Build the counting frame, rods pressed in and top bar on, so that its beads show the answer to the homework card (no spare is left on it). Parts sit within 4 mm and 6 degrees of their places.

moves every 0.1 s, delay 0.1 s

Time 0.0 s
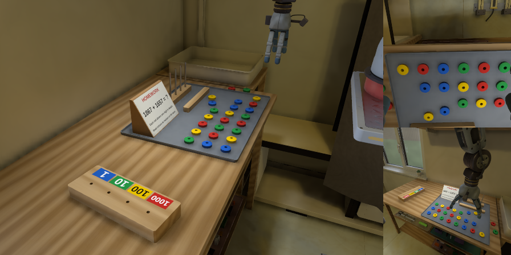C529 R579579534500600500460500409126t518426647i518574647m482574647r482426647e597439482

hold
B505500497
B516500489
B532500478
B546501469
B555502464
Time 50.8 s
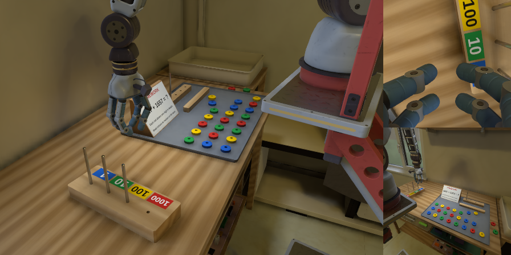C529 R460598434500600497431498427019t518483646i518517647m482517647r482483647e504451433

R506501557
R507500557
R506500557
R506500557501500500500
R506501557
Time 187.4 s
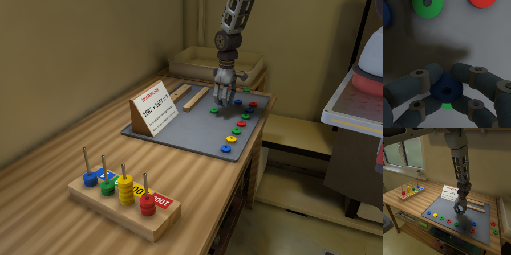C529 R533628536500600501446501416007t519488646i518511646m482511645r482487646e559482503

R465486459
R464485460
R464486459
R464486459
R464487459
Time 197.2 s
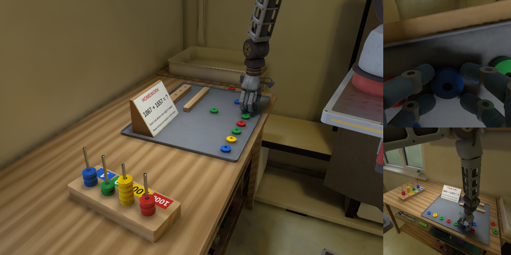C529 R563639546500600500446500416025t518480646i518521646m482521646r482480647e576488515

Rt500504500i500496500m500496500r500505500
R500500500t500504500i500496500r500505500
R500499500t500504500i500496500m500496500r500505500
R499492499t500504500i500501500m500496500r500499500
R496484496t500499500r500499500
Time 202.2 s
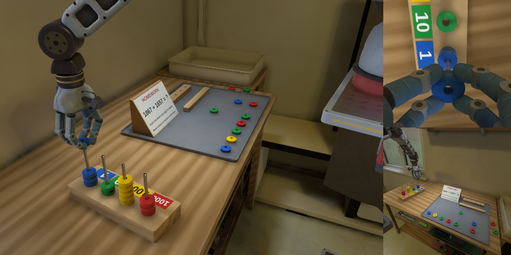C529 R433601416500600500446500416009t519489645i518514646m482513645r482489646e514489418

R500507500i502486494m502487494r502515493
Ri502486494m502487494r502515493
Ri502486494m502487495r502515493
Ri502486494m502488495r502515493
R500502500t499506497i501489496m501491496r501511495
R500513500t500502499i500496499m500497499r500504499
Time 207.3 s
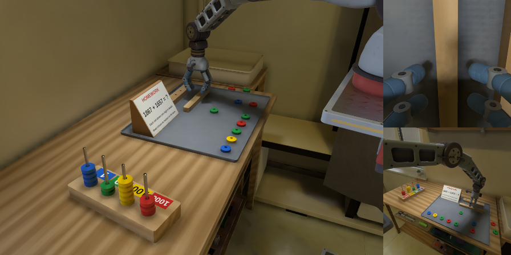C529 R508628572500600500409500540044t518470647i518530646m482530646r482470646e555516507

R499510499t500502500i500499500m500499500r500501500
R499520499t500505500i500496500m500495500r500505500
R500524499t500505500
R500519500t500505500i500496500m500496500r500504500
R500514500t500505500i500496500m500496500r500504500
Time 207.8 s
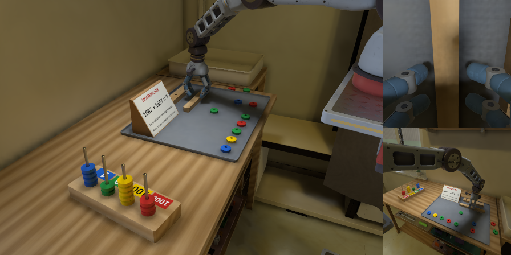C529 R508635572500600500409500540037t518474647i518527646m482527646r482474646e555522507

R500509500t500505500i500496500m500496500r500504500
Rt500505500i500496500m500496500r500504500
Rt500505499i500496500m500496500r500504500
Rt500501499i500496500m500496500r500504500
Ri500501500m500501500r500504500
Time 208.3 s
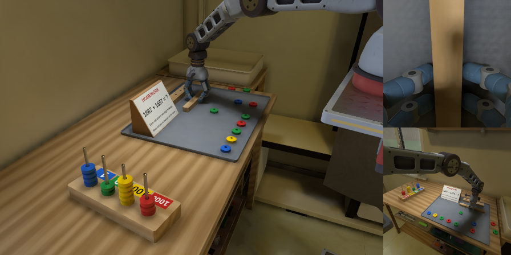C529 R508639572500600500409500540026t518481647i518522646m482522646r482479646e555527506

Rt500503499i500496499m500496499r500503499
R500498500t500511496i500486495m500486495r500513495
R500488499t500517494i500476491m500476491r500522491
R500476496t500518493i500474489m500473489r500525489
R501468484t500518493
R503468470m500475489
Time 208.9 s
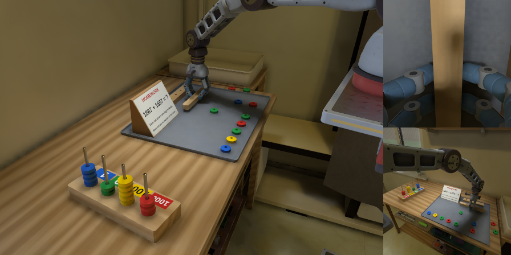C529 R508634572500600501409500540022t518482646i518521646m482520646r482481646e554520507

R504470458500497499500
R505474451499494499500
R504478447499491500500
R502481447499490500500
R500484446499489499500
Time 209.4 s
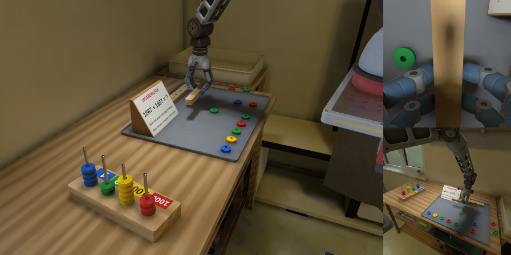C529 R510620550500600501406499533022t518483646i518521646m482520646r482482646e551488500

R499485446499489499500
R498486445500487500500
R496487445500486500500
R494488445499485500500
R493489446499485500500
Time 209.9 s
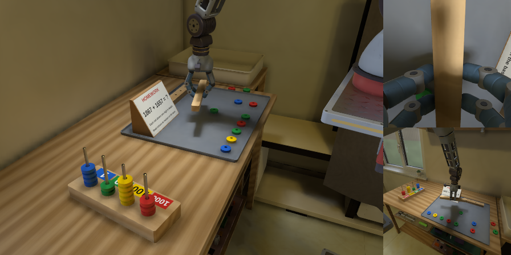C529 R509612521500600501401500511022t518483646i518521646m482520646r482482646e546469485

R491490446499484499500
R489490446499484499500
R487491446500483500500
R486491447500483500500
R484492447499483500500
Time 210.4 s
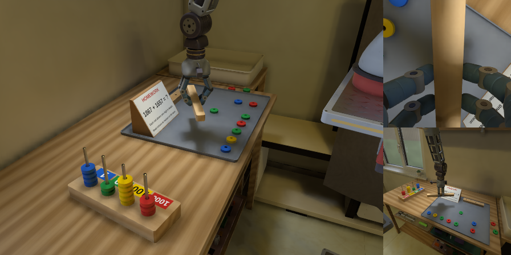C529 R503607492500600501402500482022t518483646i518521646m482520646r482482646e540459468

R482492448499483500500
R481493448499483500500
R479493449500483500500
R477493450500483500500
R475493450499484500500
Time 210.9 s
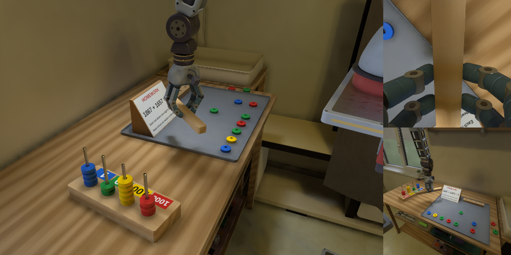C529 R494603464500600501412500452022t518483646i518521646m482520646r482482646e534455449

R474494451499485500500
R473495451500485500500
R471496452500486500500
R469496453499487500500
R468496454499488500500
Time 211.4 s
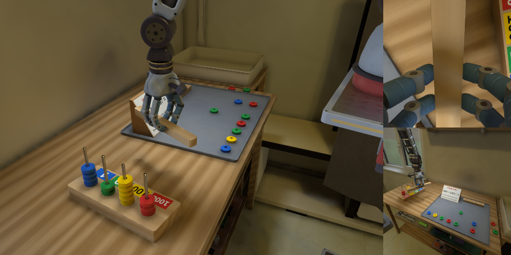C529 R480600438500600501429501429022t518483646i518521646m482520646r482482646e529456431

R467496455500489500500
R466496457500491501500
R467497460499493501500
R473497468499495500500
R481498477
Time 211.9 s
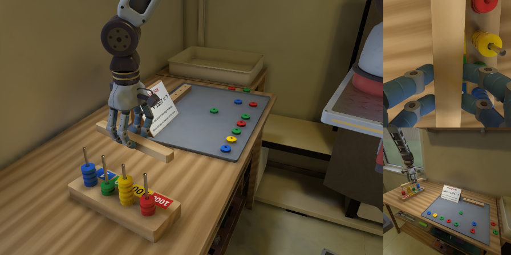C529 R464598416500600501443500418022t518483646i518521646m482520646r482482646e524463416

R490499488
hold
hold
hold
hold
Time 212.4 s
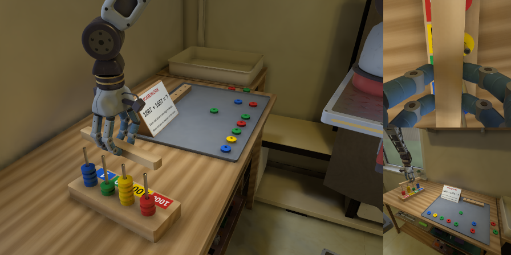C529 R457597408500600500445500416022t518483646i518521646m482520646r482482646e523467413

hold
R493501490500498500500
R488502481500497500500
R491505485500497500500
R497508495
R499510500
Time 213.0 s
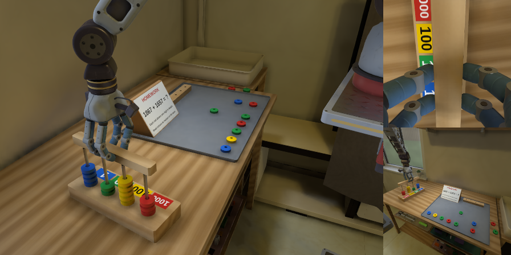C529 R454598403500600500448500415022t518483646i518521646m482520646r482482646e521470410

R500509500
R500506500
R500502500
hold
hold
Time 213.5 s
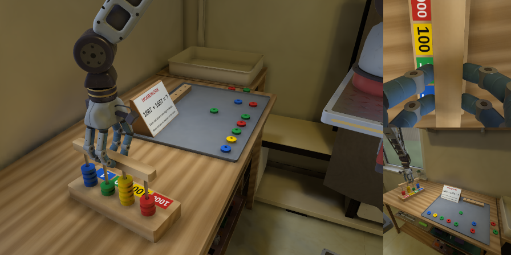C529 R454602403500600500448500414022t518483646i518521646m482520646r482482646e520472410

R500503500
R500506500
R500507500
R500506500
hold
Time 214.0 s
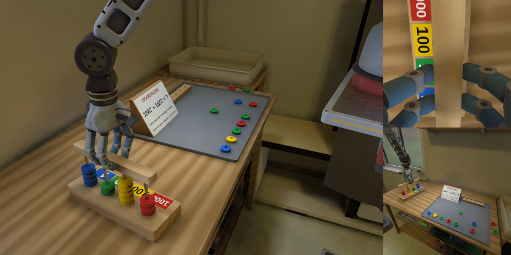C529 R454604403500600500448500414022t518483646i518520646m482520646r482482646e520474410

hold
R500502500t500509497i500487496m500487496r500513496
R500501500t499500500i500499500m500499500r500501500
R500500500t500499500i500501500m500501500r500499500
hold
R500499500t500500499i500501500m500501500
R500496500t500499500r500499500
R500484500t500495500i500504500m500504500r500495500
R502471500t500490500i500509500m500509500r500490500
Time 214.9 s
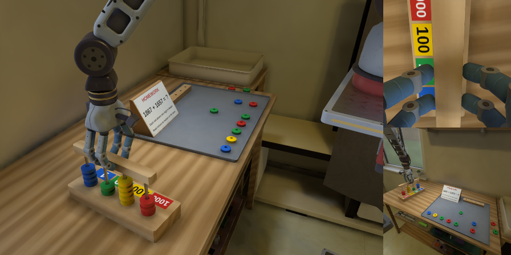C529 R454604403500600500448500414027t518480646i518523646m482522646r482479646e520473410

R511460501t500488500i500511500m500511500r500489500
R522456503t500489500i500511500m500511500r500489500
R531456504
R534461504i500503500
R529469503
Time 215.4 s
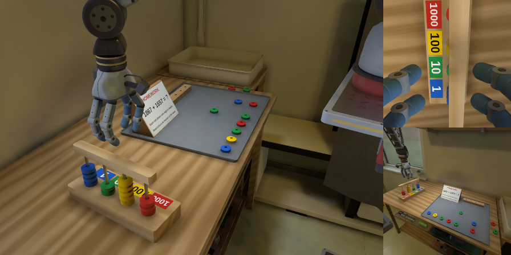C529 R462584404499600500448500414054t518465646i518535646m482535646r482466646e530455411

R521478502
R511489501
hold
hold
hold
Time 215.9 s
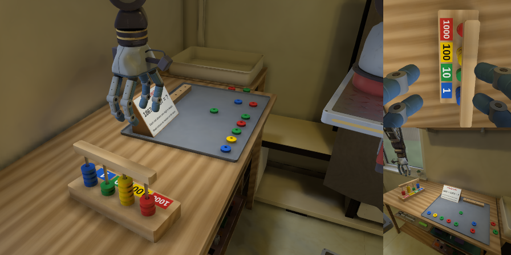C529 R471574404500600500448500414056t518465646i518536646m482536646r482465646e538444412

hold
hold
hold
hold
hold
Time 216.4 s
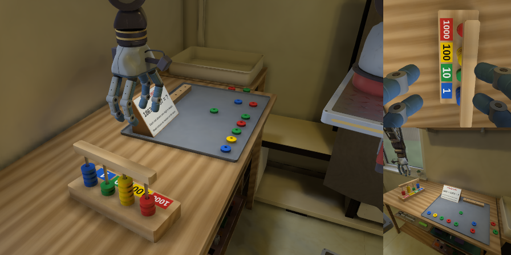C529 R471574404500600500448500414056t518465646i518536646m482536646r482465646e538444412

hold
hold
hold
hold
hold
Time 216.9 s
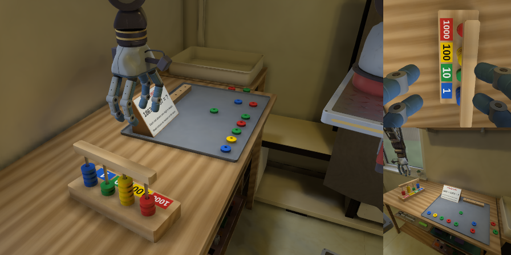C529 R471574404500600500448500414056t518465646i518536646m482536646r482465646e538444412

done
